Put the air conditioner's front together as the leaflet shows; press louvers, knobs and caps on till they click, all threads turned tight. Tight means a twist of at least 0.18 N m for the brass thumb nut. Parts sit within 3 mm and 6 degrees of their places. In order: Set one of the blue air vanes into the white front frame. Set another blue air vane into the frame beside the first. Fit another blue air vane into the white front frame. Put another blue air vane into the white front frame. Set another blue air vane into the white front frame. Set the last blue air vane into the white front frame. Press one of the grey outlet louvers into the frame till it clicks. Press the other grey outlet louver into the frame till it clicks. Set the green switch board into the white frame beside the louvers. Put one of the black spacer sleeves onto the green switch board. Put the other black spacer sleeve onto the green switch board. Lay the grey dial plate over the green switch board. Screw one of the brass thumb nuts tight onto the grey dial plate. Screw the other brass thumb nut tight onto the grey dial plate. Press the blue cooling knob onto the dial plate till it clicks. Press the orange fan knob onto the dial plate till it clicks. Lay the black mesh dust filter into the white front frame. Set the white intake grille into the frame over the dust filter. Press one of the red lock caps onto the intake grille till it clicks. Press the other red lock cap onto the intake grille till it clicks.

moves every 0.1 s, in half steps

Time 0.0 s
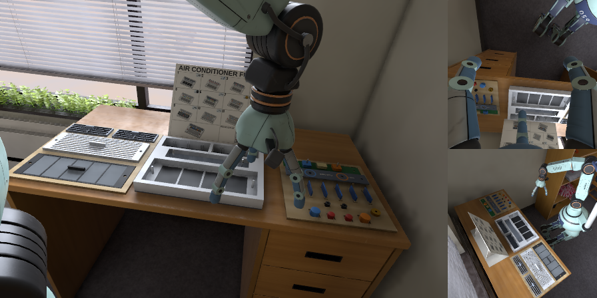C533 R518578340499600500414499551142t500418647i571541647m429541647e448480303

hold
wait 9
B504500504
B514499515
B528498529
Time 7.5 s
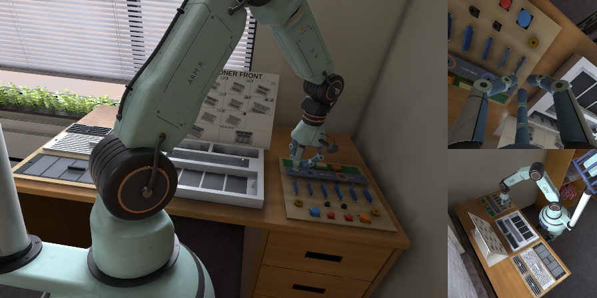C533 R565617409499600500401500510021t500481646i516509646m484509646e506498377

R503524501
R502522499
R503518501
R500514500
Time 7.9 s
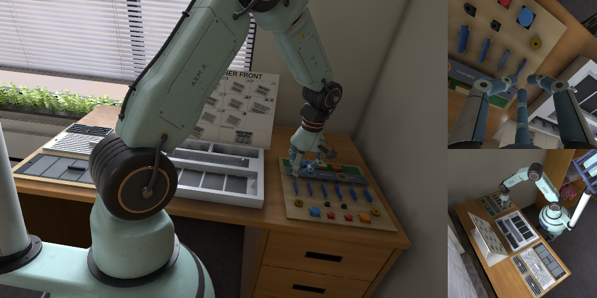C533 R566621409500600500401500510021t500481646i516509646m484509646e508500378

R500512500
R500508500
R500506500
hold
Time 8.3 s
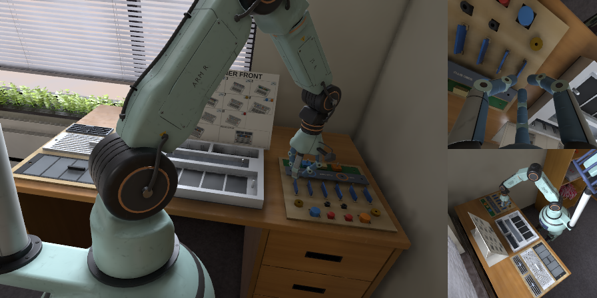C533 R566623409500600500401500510021t500481646i516509646m484509646e509501379

hold
R500500500
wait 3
R501508502
R501518502
R501530502
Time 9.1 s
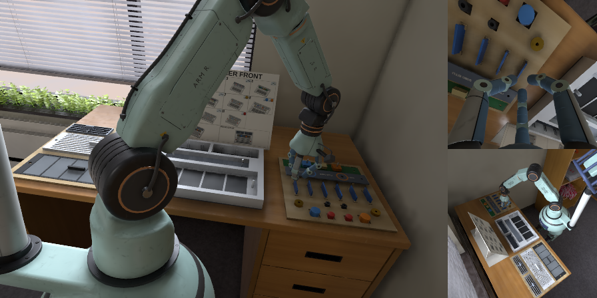C533 R566625409500600500401500510021t500481646i516509646m484509646e510502380

R502540503
R502544503503500501500
R502540503
R501528502
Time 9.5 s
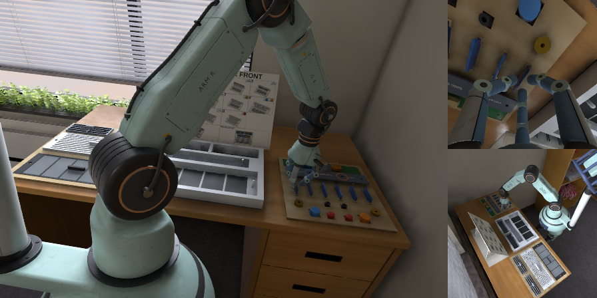C533 R566633410499600501401499510021t500481646i516509646m484509646e514506382

R501518502
hold
R500502500
Rt500505500i496498500m504498500
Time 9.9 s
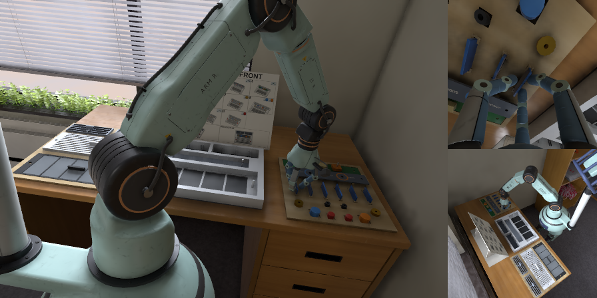C533 R566636410499600501401499510021t500481646i516509646m484509646e515507383

hold
Rt500505500i496498500m504498500
Rt500505500i496498500m504498500
Rt500505500i496498500m504498500
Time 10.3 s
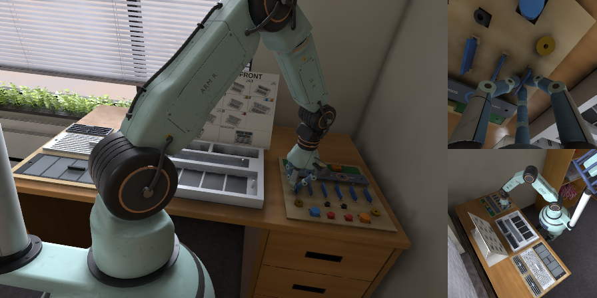C533 R566636410499600501401499510011t500487647i512507647m488507647e515507383

Rt500505500i496498500m504498500
Rt500499500i500499500m505497500
hold
hold
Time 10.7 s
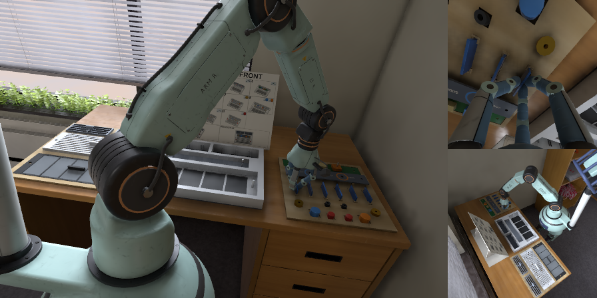C533 R566636410499600501401499510007t500487647i511506647m492506648e515507383

Rt500507497i494497497m503497497
Rt500511496i490495495m506495495
Rt500511495i490494494m507494494
Ri493494496
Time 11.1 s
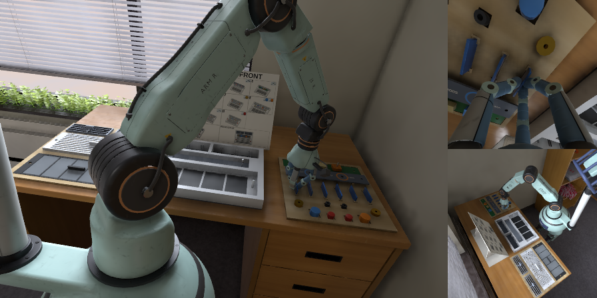C533 R566636410499600501401499510002t500490647i507506646m493505646e515507383

Rt500508496i494493496m507493495
hold
Ri495493496
hold
R500498500
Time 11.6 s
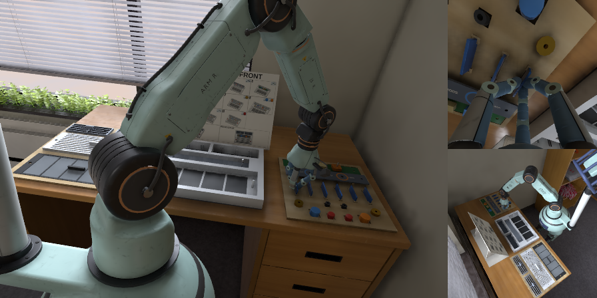C533 R566636410499600501401499510002t500490647i507505646m494505646e515507383

R500490500
R498478501
R496456505i495492496m506493496
R489440512
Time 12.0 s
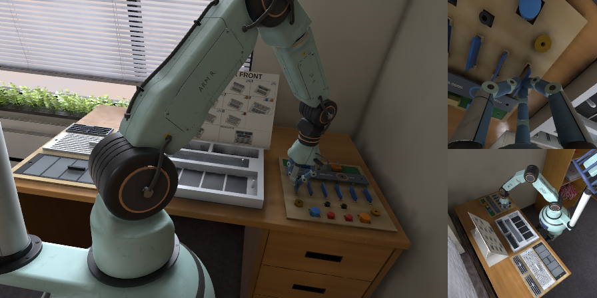C533 R566632410499600501401499510002t500490647i507505646m494505646e513505381

R469438534499494498500
R446446557499486498500
R431468574501482497500
R426490582501482497500
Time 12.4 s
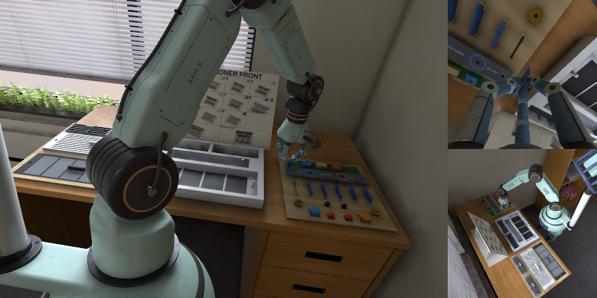C533 R556620421501600501400501502002t500490647i507505645m494505646e502499382

R423498588501482497500
R424500585501482497500t500509496i496492497m505493496
R430504577501482497500
R438510567501484497500
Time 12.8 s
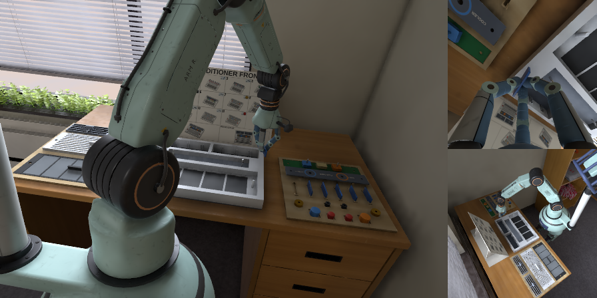C533 R539620440504600501401504488002t500489647i507504646m493505646e495500388

R454518550501488497500
R467526535
R484526520501498502500
R495520508t500510495i497492496m504493496
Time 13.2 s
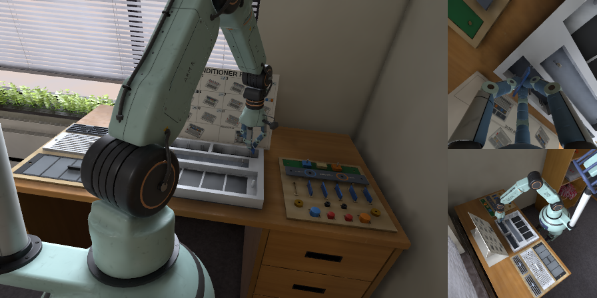C533 R532625448505600501402505482002t500489647i507504646m493505646e493503393

R500510500
hold
R500500500
hold
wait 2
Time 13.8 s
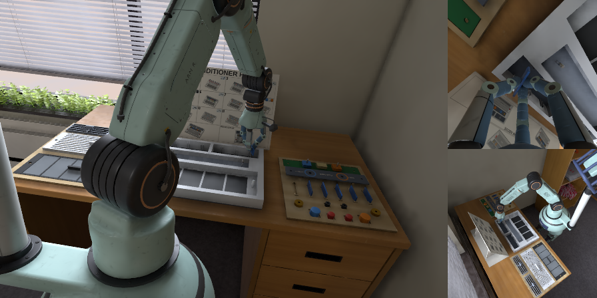C533 R532626448504600501402505482002t500489647i507504646m493505646e493504394

R499502498500502496500
R498504497497506492500
R497506499497506492500
R498508501
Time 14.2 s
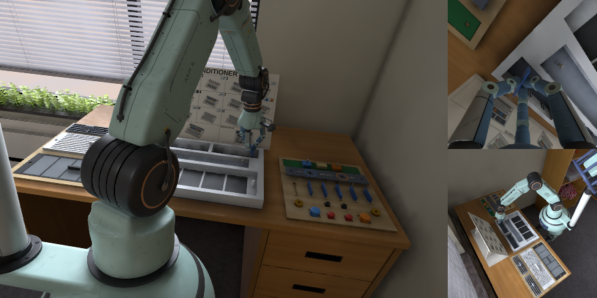C533 R532627448509600500401509485002t500489647i507504646m493505646e492504395

R500510500499504498500
R499508498500512500500
R500506500500522500500
R501506502500530500500
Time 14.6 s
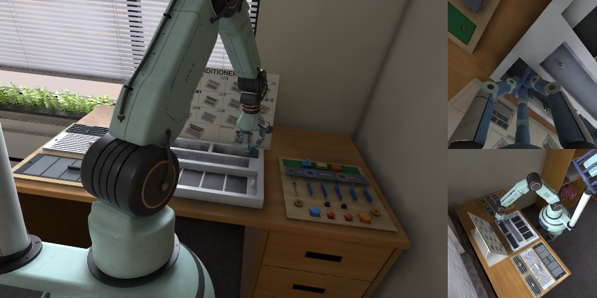C533 R532628448509600499401509494002t500489647i507504646m493505646e493504396

R501506502500532500500
R501506502500530500500
R498506501500522500500
R498508501
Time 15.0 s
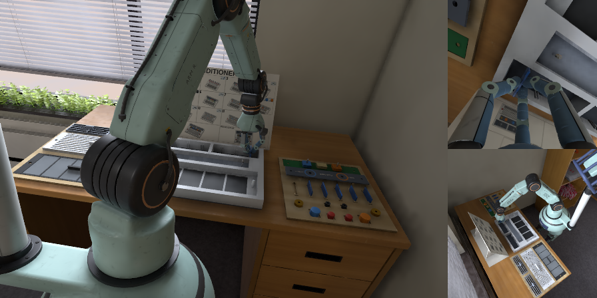C533 R532630448509600496402509515002t500489647i507504646m493505646e493506397

R500510500
R502512499
R500510500
R500510500
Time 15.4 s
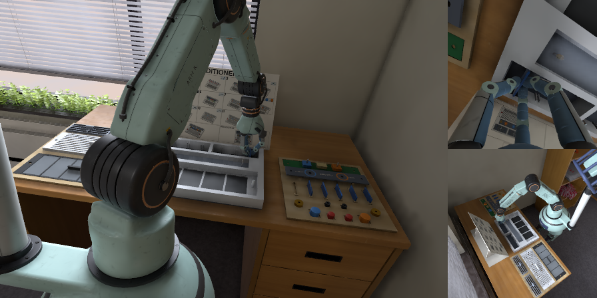C533 R532632448509600496402509516002t500489647i507504646m493505646e494507398

R500508500t500511494i497493497m503493497
hold
hold
hold
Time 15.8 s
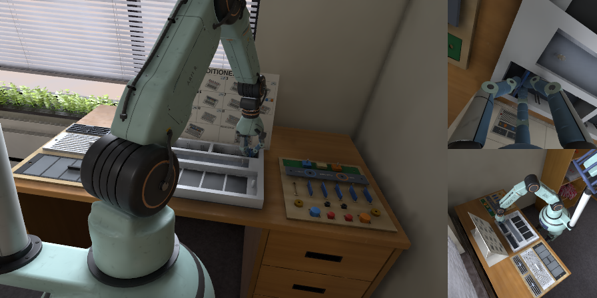C533 R532633448509600496402509516002t500489647i507504646m493505646e494508398

R500498500t500506498i499496499m502496499
Rt500500501i499500500m501500500
Rt500498500i502501500m498501500
Rt500497499i503502499m497502499
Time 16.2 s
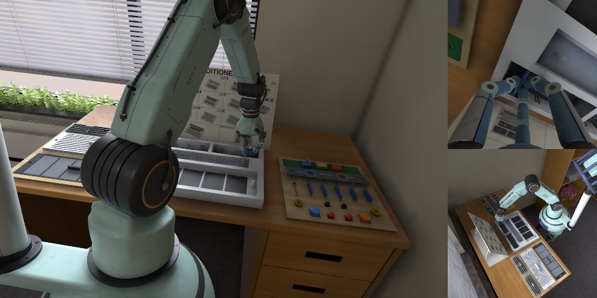C533 R532633448509600496402509516005t500487648i508505646m493506646e494508398

Ri503501500
hold
Ri501500500m498501501
R500498500m498500501
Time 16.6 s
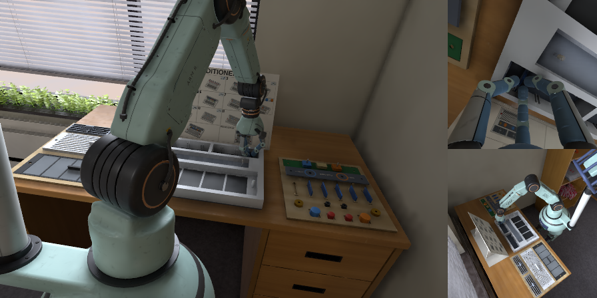C533 R532633448509600496402509516009t500485647i510506646m491507645e494507398

R500488500m497500501
R502474499
R509454492500502500500i501501501
R524440478t500495500i506503501m495503500
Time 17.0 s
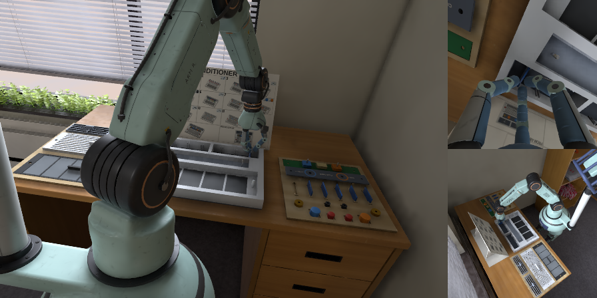C533 R533625447509600496402509517011t500485647i511506646m488507646e493505395

R551448454499498503500
R578470432501496506500
R594488420501496506500t500499500
R597496418500496504500i501501500
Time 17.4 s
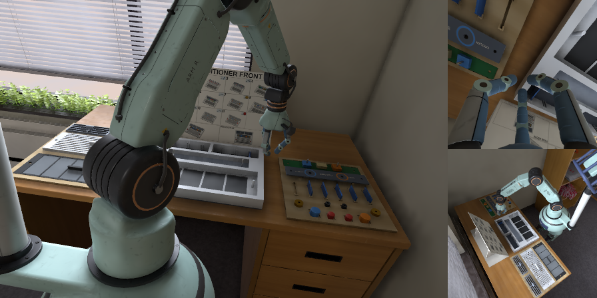C533 R550619432505600498401505514021t500481647i516509646m484509646e498500387

R596500416500496504500
R594500420502496503500
R591506422502498503500
R580514431500498504500
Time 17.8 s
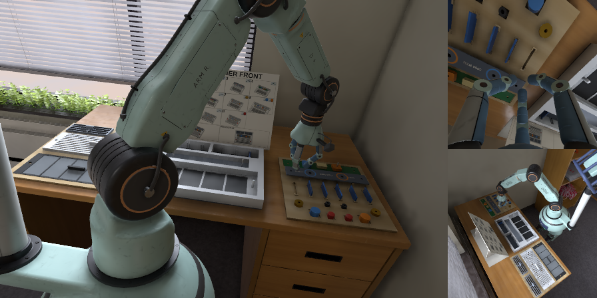C533 R570620415501600500401501512022t500481647i516509646m484509646e509502381

R558524450499498503500
R540534466
R520532483500498500500
R506524494
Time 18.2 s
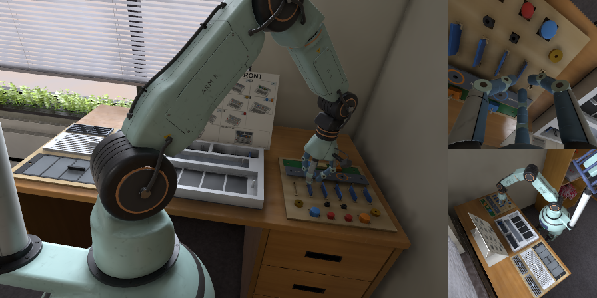C533 R577627408499600500401499511022t500481647i516510646m484509646e517507380

R500512500
hold
hold
hold
hold
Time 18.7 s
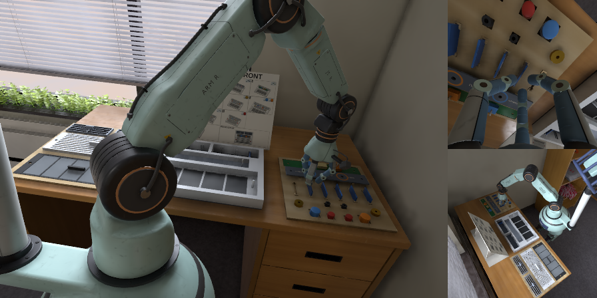C533 R577628408500600500401500511022t500481647i516510646m484509646e518507380

R501508502
R501518502
R502530503
R502534503501500502500
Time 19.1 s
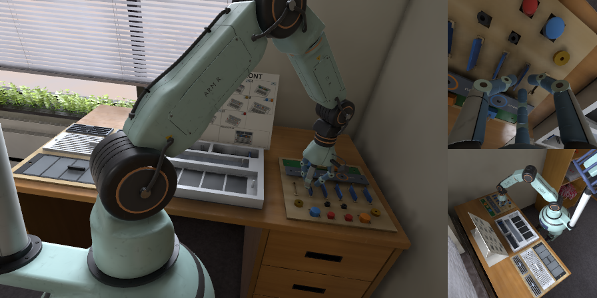C533 R577632409499600500401499511022t500481647i516510646m484509646e519510381

R504528502
R503518501
R500510500
hold
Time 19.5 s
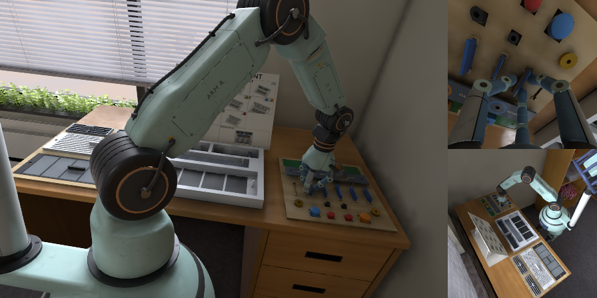C533 R578636409499600500401499511022t500481647i516510646m484509646e521512382

hold
Rt500505500i496498500m504498500
hold
Rt500505500i496498500
Rt500505500i496497500m504498500
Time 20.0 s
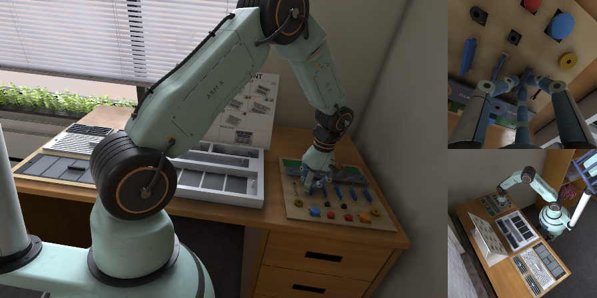C533 R578636409499600500401499511014t500485647i513508647m487508646e521512382

Rt500505500i496497500m504498500
Rt500505500i496497500m504498500
Rt500500499i499500500m504497500
Rt500500499m504497500
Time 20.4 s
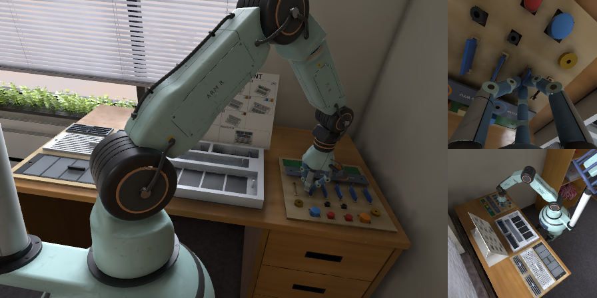C533 R578636409499600500401499511007t500489647i510506647m491506647e521512382

Rm505496499
Rt500504499i497498498m502498498
Rt500507497i493495496m506496495
Rt500509496i490493495m509494494
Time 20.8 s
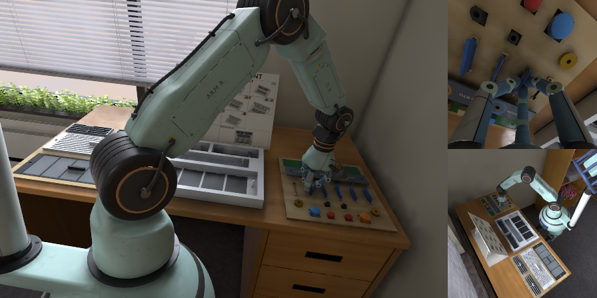C533 R578636409499600500401499511004t500489647i509506646m493505646e521512382

Ri491494495
Rt500508496
Rm507494495
hold
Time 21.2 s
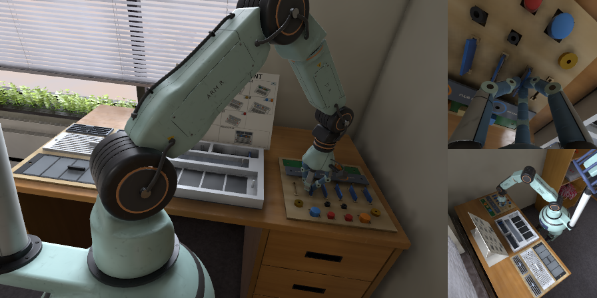C533 R578636409499600500401499511002t500489647i507505646m494505646e521512382

hold
R500488500
R498472501
R493450504
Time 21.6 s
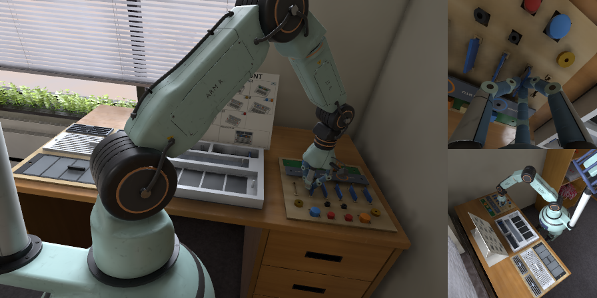C533 R578633409499600500401499511002t500489647i507505646m494505646e520511382

R481432512
R452434532499494498500
R424450552499488498500
R405472564499486498500
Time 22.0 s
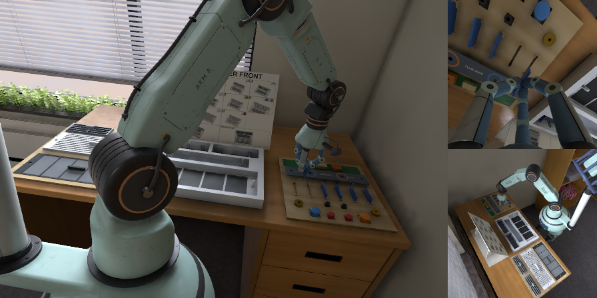C533 R568620416500600500400500507002t500489647i507505646m494505646e510502381

R397490569501486497500
R395500570501486497500
R395502570499486498500
R395502570499486498500
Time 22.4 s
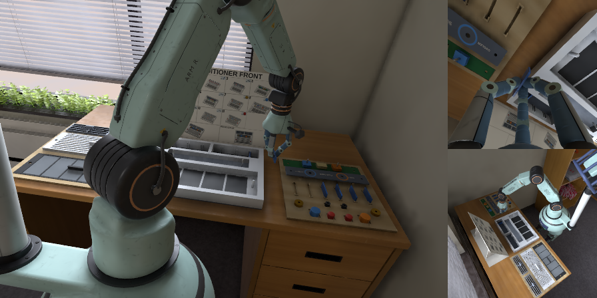C533 R545619431503600500400503496002t500489647i507505646m494505646e497498385

R398500571501486497500
R404502565502486499500
R416508557502488499500
R434520546502492499500
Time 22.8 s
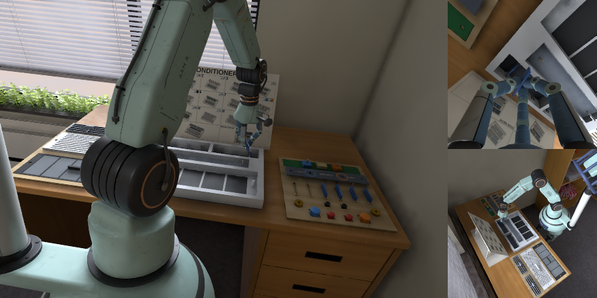C533 R525620445505600500401505486002t500489647i507505646m494505646e488498389

R454530531500494500500
R475530516
R493522507
R498512501
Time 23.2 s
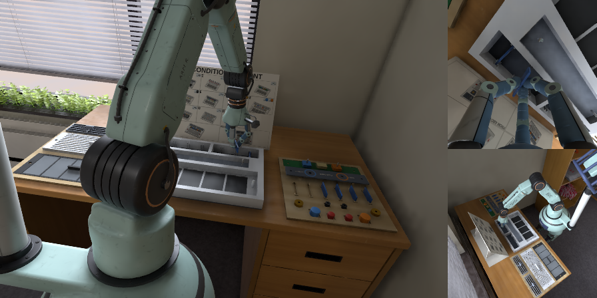C533 R518626449506600500402506483002t500489647i507505646m494505646e487501394

R500504500
R500500500
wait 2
R500502500
R500506500499498498500
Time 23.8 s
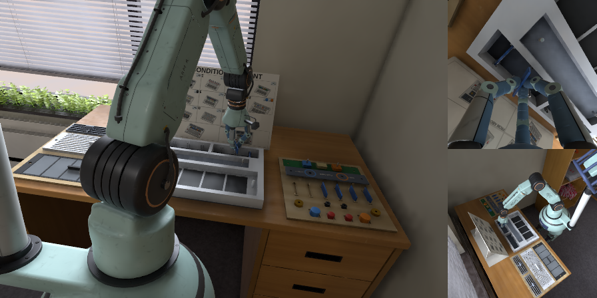C533 R518626449506600500402505483002t500489647i507505646m494505646e487501394

R501508497
R502510499
R500508500500506500500
R500506500500516500500
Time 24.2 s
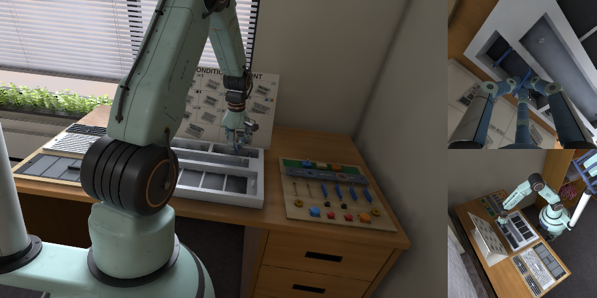C533 R518628449506600499401506484002t500489647i507505646m494505646e487502395

R500506500500526500500
R501506502500532500500i493494495
R499506503500530500500
R499504503500526500500
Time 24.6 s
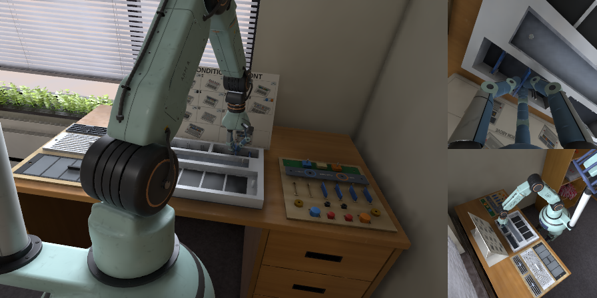C533 R518629449506600498400506507001t500489647i507505645m494505646e488503396

R500506500500518500500
R500508500500508500500
R500510500
R500510500
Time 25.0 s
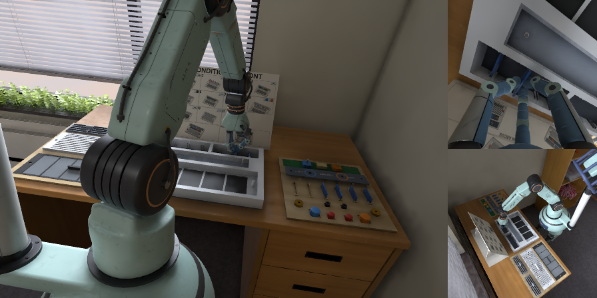C533 R518631450506600497401506513001t500489647i507505645m494505646e488504397

R500510500
R500510500
R500508500
hold
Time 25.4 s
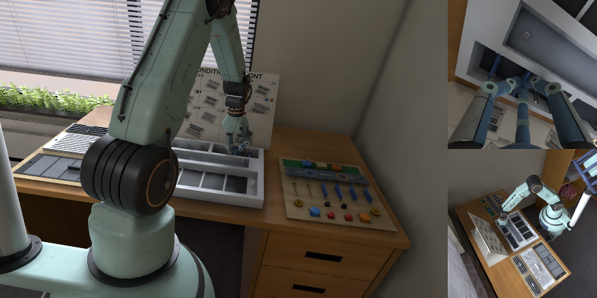C533 R518633449506600497401506513001t500489647i507505645m494505646e488505398

hold
hold
R500498500t500504498i497497498m503497498
Rt500501500i499500500m501500500
R500498500t500498500i502501500m498501500
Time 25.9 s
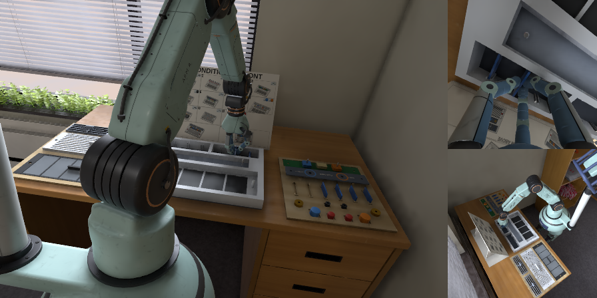C533 R518633449506600497401506513003t500488647i507505646m494505646e488505398

Rt500497500i503501500m497501500
hold
hold
Rm498501500
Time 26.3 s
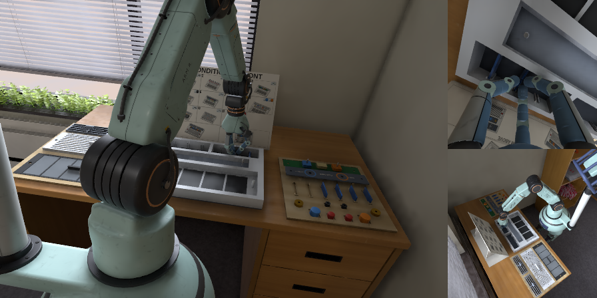C533 R518633449506600497401506513008t500485647i510506646m491506646e488505398

Ri501501501m497501501
R500496500i502501501
R500486500
R503470498
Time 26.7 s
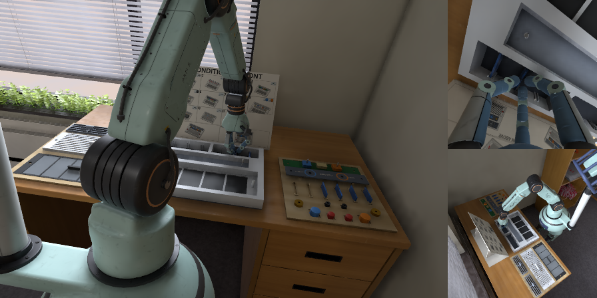C533 R518630449506600498401506513011t500485647i512507646m489507647e488505397

R512450493m499500500
R531444481t500495500i505503500m495503500
R561456462
R588472448499500503500i504502500
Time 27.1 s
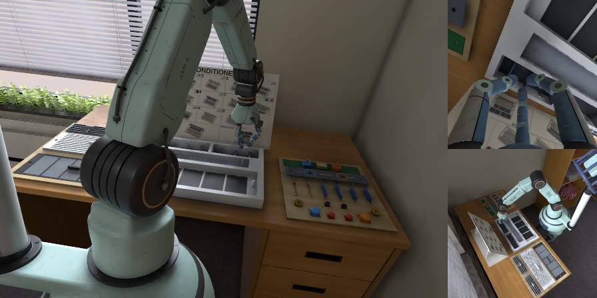C533 R528620444505600498401506513020t500481647i515509646m485509647e489499391

R601488439t500499500m498501500
R604498440501498502500
R606500439501498502500
R604500437
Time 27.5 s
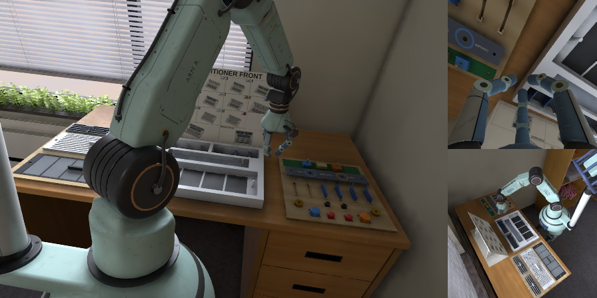C533 R551619430503600499401503512022t500481647i516509647m484510647e498500386

R603500438498498501500
R603498438499498503500
R601500439
R598502441500500500500
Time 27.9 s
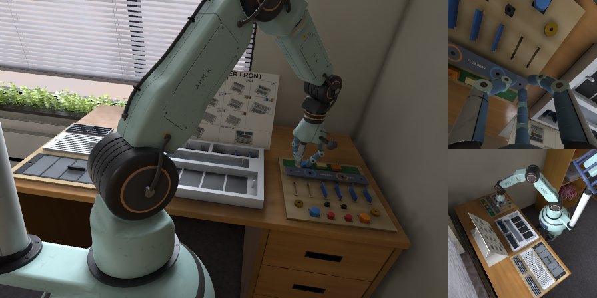C533 R573619417501600499401501511022t500481647i516509647m484510647e510504382

R593508444501498502500
R578518456
R555530468
R532534480
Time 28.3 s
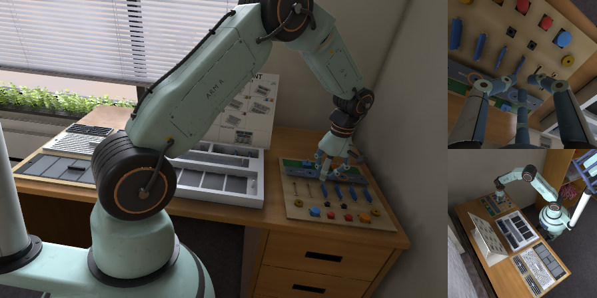C533 R588624408500600500401500511022t500481647i516509647m484510647e522510379

R514528492
R504518500
R500508500
R500502500
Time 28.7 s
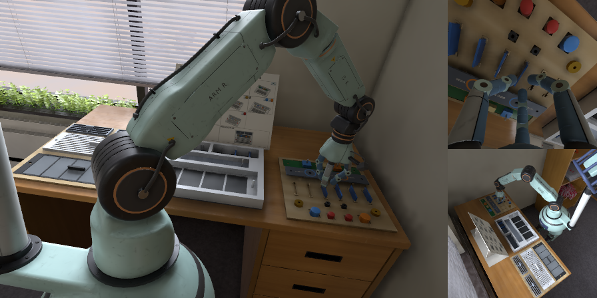C533 R589628407500600500401500511022t500481647i516509647m484510647e524513380

hold
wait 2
R500508500
R500518500
R501530502501500502500
